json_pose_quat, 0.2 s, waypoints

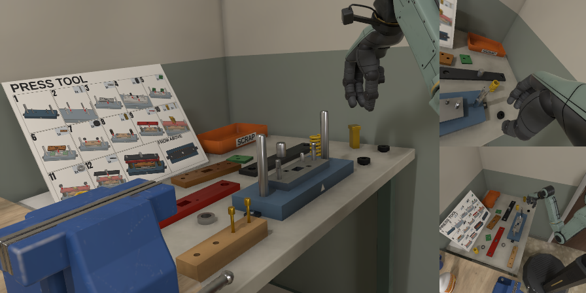R 487 67 162, 0 0 -100, 100 6 0, 37, tips 19 28 149, 31 84 150, 8 85 150, -13 49 79. Base. Camera -389 382 306, 97 0 -24, -2 -100 -8
{"arm": {"position": [0.487, 0.067, 0.162], "rotation": [0.001, -0.686, -0.727, 0.001], "gripper": 0.037, "thumb": [0.019, 0.028, 0.149], "index": [0.031, 0.084, 0.150], "middle": [0.008, 0.085, 0.150], "ring": [-0.013, 0.049, 0.079]}, "base": [0.000, 0.000, 0.000]}

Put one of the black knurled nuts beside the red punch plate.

{"arm": {"position": [0.506, 0.060, 0.166], "rotation": [0.001, -0.740, -0.673, 0.001]}}
